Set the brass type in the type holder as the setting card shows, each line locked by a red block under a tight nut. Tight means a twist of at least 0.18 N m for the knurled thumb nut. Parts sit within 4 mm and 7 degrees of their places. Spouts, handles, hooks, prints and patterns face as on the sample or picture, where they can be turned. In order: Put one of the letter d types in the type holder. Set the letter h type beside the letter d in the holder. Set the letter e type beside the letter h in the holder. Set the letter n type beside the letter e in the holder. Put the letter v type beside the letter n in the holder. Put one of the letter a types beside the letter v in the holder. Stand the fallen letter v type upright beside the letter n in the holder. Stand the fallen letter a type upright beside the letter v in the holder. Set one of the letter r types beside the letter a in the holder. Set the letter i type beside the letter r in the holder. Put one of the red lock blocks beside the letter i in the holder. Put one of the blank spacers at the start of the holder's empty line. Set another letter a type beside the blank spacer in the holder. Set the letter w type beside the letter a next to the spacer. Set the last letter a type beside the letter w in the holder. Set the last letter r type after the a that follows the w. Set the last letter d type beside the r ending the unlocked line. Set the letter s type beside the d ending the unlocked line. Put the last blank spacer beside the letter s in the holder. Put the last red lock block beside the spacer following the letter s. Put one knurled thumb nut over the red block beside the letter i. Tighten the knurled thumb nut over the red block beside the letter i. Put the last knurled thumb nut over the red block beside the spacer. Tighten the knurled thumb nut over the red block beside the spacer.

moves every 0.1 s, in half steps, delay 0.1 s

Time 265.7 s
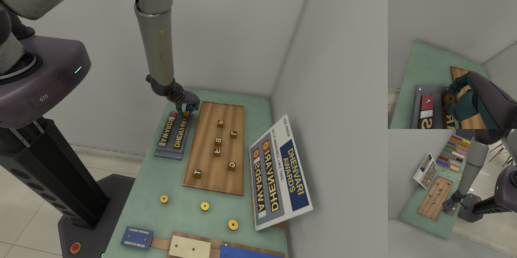C547 R495641403499600500573500568019t515529624i524562625m506563625r491540562l479540556e481504363

R500496500499620498500t502518495i499493498m500492497r500500497l500500498e462496628
R500496497499624498500t503522493i498492497m499491496l500501498
R500496497499626498500r499501497l500501498
R500496497499628498500l500501498
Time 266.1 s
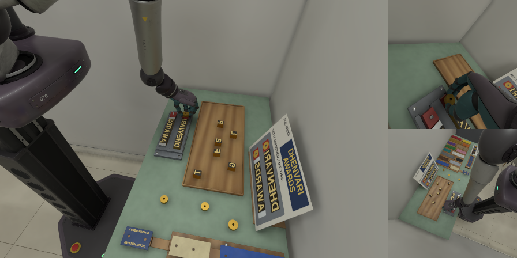C547 R496641403499600501599501510018t514529624i524561625m506563625r491540559l479540553e475504382

R499496498497630500500e478516556
R499496498497632500500
R499498498498634501500r500502499l500501499
R496498498498634501500
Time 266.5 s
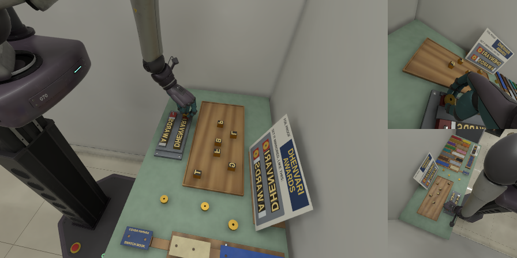C547 R496641403500600500581500441018t514529624i523561624m506563625r490541557l479541552e473507389

R496498498498622501500
R497496500498606501500t504520494i499493498m500492497
R497496500500576500500t501509498i500497499m500496499
R497496500500548500500t500499500i500500499m500500499
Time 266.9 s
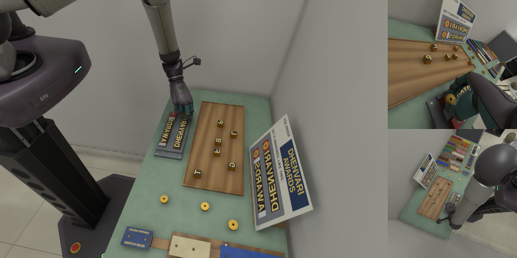C547 R496641403500600499527499404018t514530624i523562625m506563625r490542556l478542551e477514386

Rt500497500i500502500m500502500
R497498500500504500500t500495500i499504500m500504500
R497498500500478500500t500496500m500503500
R499498498500450500500
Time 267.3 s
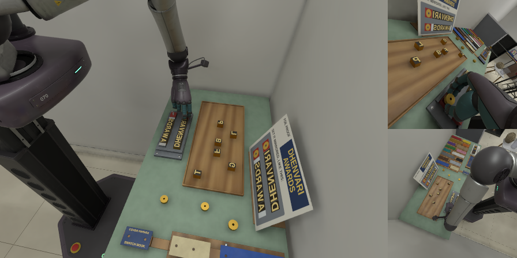C547 R496641403500600499513499401024t514527624i523564625m506566625r490542556l478542551e477515385

R499498498500416500500
R499498498502390499500i501502500m500501500r500500503l500499501
R497498500500372500500t501500500r500499504l501498505
R497498500500364500500i501503500m501502500r500497505l500498504
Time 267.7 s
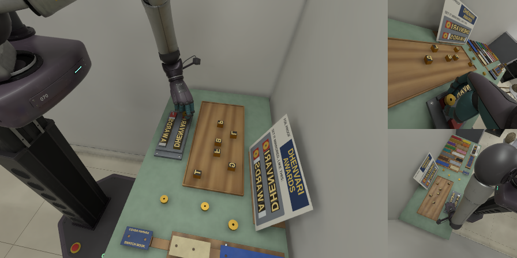C547 R496641403500600500557499418029t514524624i523567625m506568625r490542558l478541551e474509388

R497498500500366500500r500499505e477460513
R494500499501370502500r500499505l501498503
R490500498500374503500r500501503l501499503e521486447
R492500496500374503500r500500502e548500391
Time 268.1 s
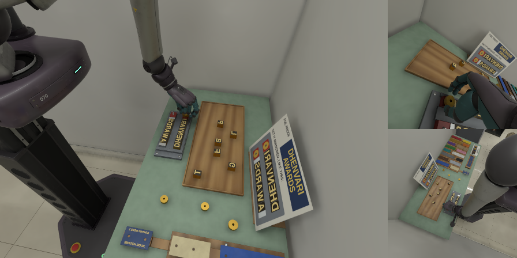C547 R496641403500600500598500480031t515524624i524570625m507570625r490540564l479539556e472503388

R495498497503372500500r500500501e557506361
R497498500504372499500l500500501
R498496501504374499500t500504500i500497500m500495500r500500501l500501502
R497498500502388499500e530516350
